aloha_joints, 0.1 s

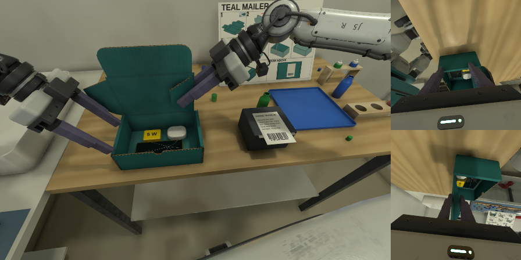R joints 104 58 -100 106 -50 49 -44, 483 -93 137, 15 75 -65, -98 20 0, 23. L joints 91 46 -84 95 -64 78 -53, 460 106 83, -10 -51 -86, 98 -19 0, 79. Torso joints 236. Base. Head -17 49. Camera 143 -23 402, 63 -19 -75, -29 -96 0
[1.593, 0.801, -1.465, 1.663, -1.114, 1.357, -0.921, 0.62, 1.823, 1.006, -1.753, 1.842, -0.878, 0.858, -0.763, 0.18, 0.236, 0.000, 0.000, 0.000, -0.299, 0.851]

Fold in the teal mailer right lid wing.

[1.585, 0.785, -1.483, 1.650, -1.128, 1.362, -0.914, 0.63, 1.820, 0.983, -1.751, 1.827, -0.878, 0.855, -0.757, 0.11, 0.235, 0.000, 0.000, 0.000, -0.298, 0.851]
